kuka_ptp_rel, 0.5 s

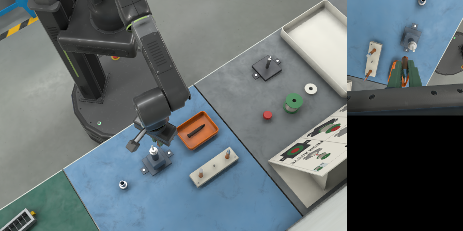R joints 55 44 65 0 71 -122, 342 -522 225, 1 0 -100, -92 39 0, 11. Torso joints 486. Camera 497 -907 1312, -10 39 -91, 99 15 -5

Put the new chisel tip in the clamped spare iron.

PTP_REL {A1 1.56, A2 -0.32, A3 2.50, A4 -0.26, A5 -2.06, A6 -6.85}
GRIP(0.1)
